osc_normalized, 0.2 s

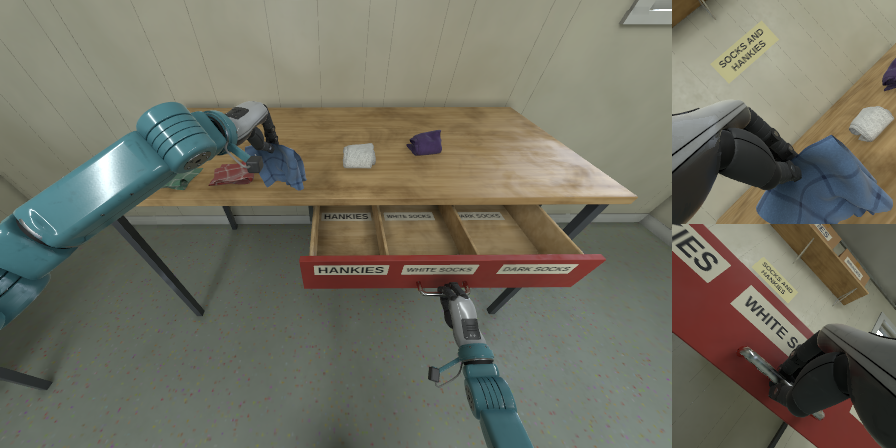R 522 -272 670, 87 0 -49, 49 0 87, 0, tips 15 42 122, 20 51 124, 5 50 123. L 702 138 981, 55 -15 -82, -79 21 -58, 0, tips 14 -37 125, 21 -51 126, 6 -52 126. Base. Head 0 45. Camera 212 -1 1226, 71 0 -71, 0 -100 0

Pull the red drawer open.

[-0.076, -0.006, -0.001, 0.000, 0.000, 0.000, 1.00, 0.000, 0.000, 0.000, 0.000, 0.000, 0.000, 0.000, 0.000, 0.000, 0.000, 0.000, 0.000, 0.000, 0.000, 0.000, 1.00, 0.000, 0.000, 0.000, 0.000, 0.000, 0.000, 0.000, 0.000, 0.000, 0.000, 0.000, 0.000, 0.000, 0.000]
